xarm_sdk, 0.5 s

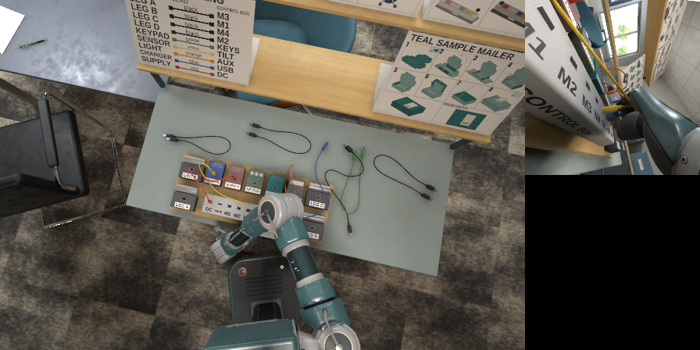R 370 -78 921, -5 -73 -68, 79 -45 42, 0, tips 7 55 117, 16 72 127, 7 46 62, -10 43 56, -22 42 51. Base. Camera 338 -41 2155, 16 -1 -99, -12 -99 -1
arm.set_servo_cartesian([370.2, -77.6, 921.2, 148.0, 37.0, 39.8])
arm.set_gripper_position(0)
arm.move_thumb(7.0, 54.7, 116.6)
arm.move_index(15.5, 71.7, 126.6)
arm.move_middle(6.7, 46.1, 62.2)
arm.move_ring(-10.1, 42.7, 55.7)
arm.move_little(-22.0, 41.9, 51.1)
base.move(0.0, 0.0, 0.0)

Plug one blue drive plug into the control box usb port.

arm.set_servo_cartesian([381.5, -78.3, 932.1, 148.1, 37.0, 39.8])
arm.set_gripper_position(122)
arm.move_thumb(17.5, 24.0, 125.1)
arm.move_index(15.2, 65.1, 125.3)
arm.move_middle(6.8, 42.5, 71.9)
arm.move_ring(-10.0, 40.3, 65.1)
arm.move_little(-21.1, 39.7, 58.3)
base.move(-0.1, 0.1, 0.0)
